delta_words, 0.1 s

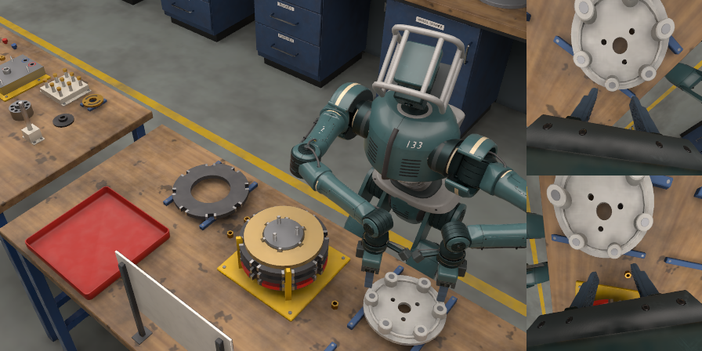R 256 1340 1042, 0 100 0, -28 0 -96, 57. L 443 1342 994, 1 100 0, 27 0 96, 57. Base. Camera 1490, -2 68 74, 100 3 0

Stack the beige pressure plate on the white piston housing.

R left 28 up 39 away 18 cw 2 open 33 L left 26 up 39 away 10 cw 2 open 33
